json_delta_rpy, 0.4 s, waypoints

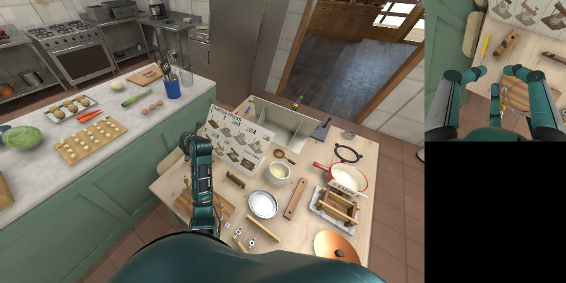R 560 -148 1045, 37 -11 -92, -90 -27 -33, 36, tips 0 -27 152, 23 13 152, -23 13 153. Base. Head -26 49. Camera 99 -33 1643, 60 -29 -75, -43 -90 0

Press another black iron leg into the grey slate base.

{"arm": {"position": {"x": 57.9, "y": -62.3, "z": -54.7}, "rotation": {"roll": 6.2, "pitch": 19.6, "yaw": -6.8}, "thumb": {"thumb_x": 0.0, "thumb_y": 0.7, "thumb_z": 0.0}, "index": {"index_x": 0.5, "index_y": 0.5, "index_z": 0.0}, "middle": {"middle_x": -0.4, "middle_y": -0.5, "middle_z": -0.1}}, "head": {"pan": 0.2, "tilt": 0.0}}
